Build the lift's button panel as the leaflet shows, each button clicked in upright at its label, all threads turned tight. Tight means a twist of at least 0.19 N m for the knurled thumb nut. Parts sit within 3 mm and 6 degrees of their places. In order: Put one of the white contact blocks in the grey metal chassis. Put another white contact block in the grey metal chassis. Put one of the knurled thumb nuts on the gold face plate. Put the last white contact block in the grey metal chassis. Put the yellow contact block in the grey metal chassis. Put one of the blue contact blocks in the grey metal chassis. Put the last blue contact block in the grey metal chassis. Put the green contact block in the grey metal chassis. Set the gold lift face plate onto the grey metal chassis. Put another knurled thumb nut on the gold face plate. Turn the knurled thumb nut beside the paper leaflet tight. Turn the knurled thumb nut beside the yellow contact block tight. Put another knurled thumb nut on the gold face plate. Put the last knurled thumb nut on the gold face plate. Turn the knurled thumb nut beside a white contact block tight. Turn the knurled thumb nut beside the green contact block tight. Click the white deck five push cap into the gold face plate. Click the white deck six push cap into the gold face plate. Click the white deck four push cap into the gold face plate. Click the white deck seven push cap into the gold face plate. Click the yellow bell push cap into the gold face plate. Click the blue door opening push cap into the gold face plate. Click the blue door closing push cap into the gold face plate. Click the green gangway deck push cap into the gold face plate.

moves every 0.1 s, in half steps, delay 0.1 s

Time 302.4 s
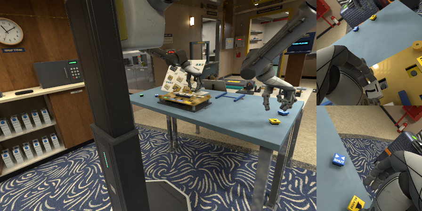C519 R623569404500600500598500479044t514521634i526581635m507582635r489544571e603462343 L556563493500600500424500565027t515471634i527429636m507428635r489454560e472482561

R496498499 L504534488t494480494
L497512498t494480494
L496500502498500499500t494480494
Lt494480494
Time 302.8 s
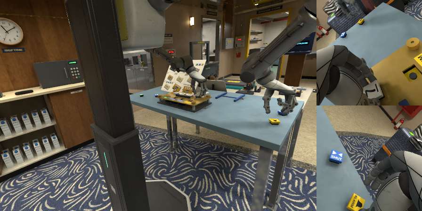C519 R622571404500600500597500477044t514521634i526581635m507582635r489544571e603463343 L559570488500600501431499572027t515471634i527429636m507428635r489454560e480483557

Lt494480494
Lt494480494
Lt494480494
R496496502 L496498499t494480494
